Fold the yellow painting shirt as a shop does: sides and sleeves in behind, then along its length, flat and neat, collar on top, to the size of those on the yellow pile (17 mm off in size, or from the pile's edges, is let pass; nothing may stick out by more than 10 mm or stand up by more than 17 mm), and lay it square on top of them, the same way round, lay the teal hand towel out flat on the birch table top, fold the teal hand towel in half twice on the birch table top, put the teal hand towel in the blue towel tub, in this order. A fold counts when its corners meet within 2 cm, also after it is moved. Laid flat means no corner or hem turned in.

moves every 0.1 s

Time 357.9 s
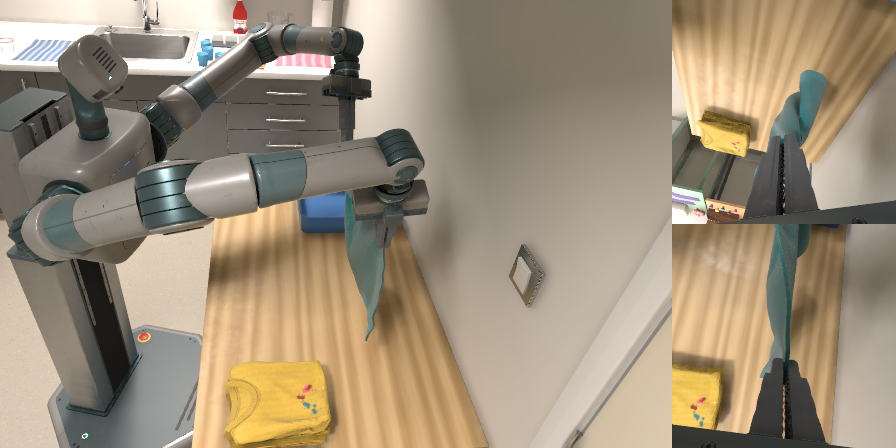C537 R536658445508593535599488511003e448606400 L520658545508582443586524546003e452624637

R507497493499500499500 L505497489484486509500
R506498493499500499500 L504497490484487509500
R506498492499500499500 L504497490484487510500
R505498491499500499500 L503497491485487510500
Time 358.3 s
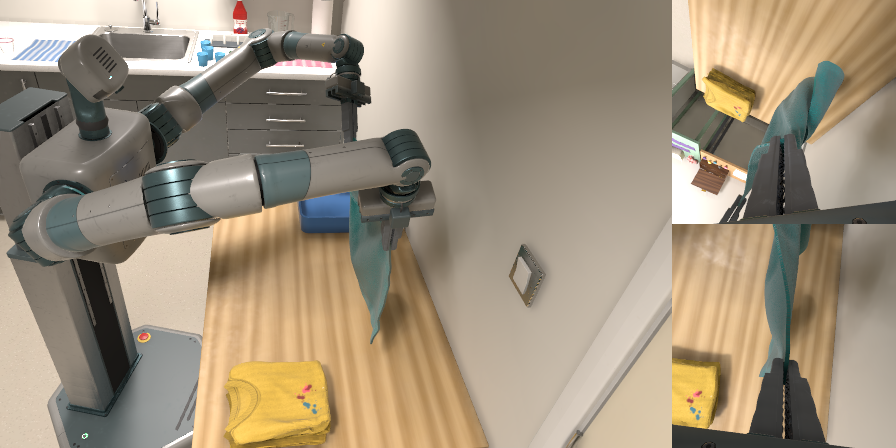C537 R539658443509594534599487511003e450607401 L522657542509571430573543553003e451629640

R506497491 L503498491485488511500
R506498491499500499500 L503498491485488512500
R506498491 L504498491486488513500
R505498492499500499500 L504497491486488513500
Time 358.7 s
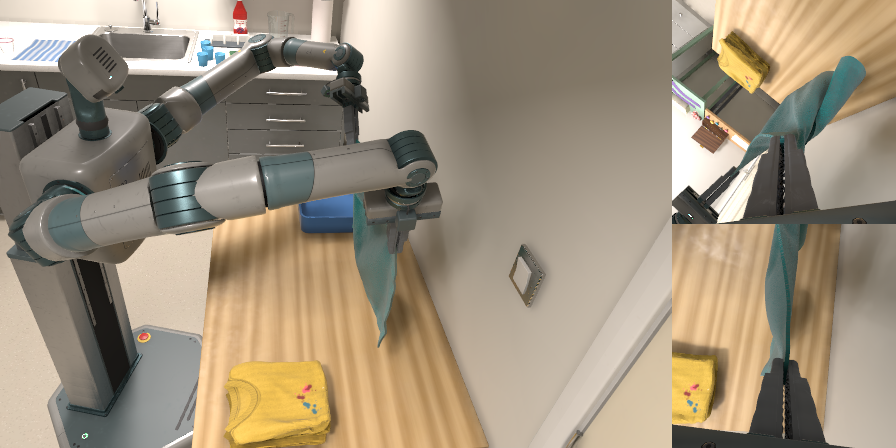C537 R542657440509594533598486511003e452608403 L523657539510560420558562554003e450634643

R504498492 L503497492486488513500
R504498492 L503497492486488513500
R504498493499500499500 L503497493487489514500e498508504
R504498493 L503498493487489514500e499508503
